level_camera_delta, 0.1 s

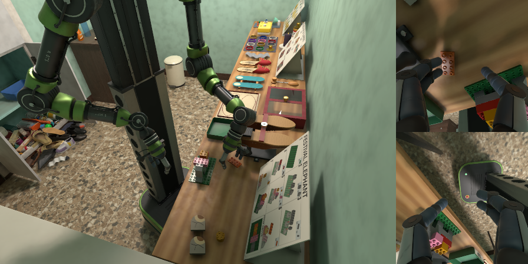R -223 776 662, 0 100 0, -74 0 67, 54, tips 0 -36 145, 12 35 146, -12 35 147. L 91 819 713, 1 100 2, -78 2 -63, 72, tips 0 45 145, 12 -44 146, -12 -44 147. Base. Camera 869, -5 66 75, 100 8 0

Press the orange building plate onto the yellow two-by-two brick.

R500500500500500500499t500500500i500500500m500501500 L500512501500496499499t500500500i500500500m500500500 B500500500
